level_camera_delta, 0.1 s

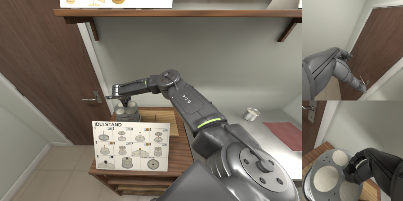R -187 496 544, 1 100 0, 1 0 100, 30, tips 12 18 104, 20 61 106, 4 60 106, -8 36 47, -18 35 43. L -376 81 190, 4 39 92, 100 3 -6, 81, tips 13 10 103, 18 -89 104, 3 -89 105, -11 -90 102, -24 -88 86. Base. Head -35 40. Camera 1604, 0 65 76, 100 0 0

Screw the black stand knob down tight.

R501500499500431500507t500496500i500503500m500504500r500500500l500500500 L501500500500500500500 B500500500
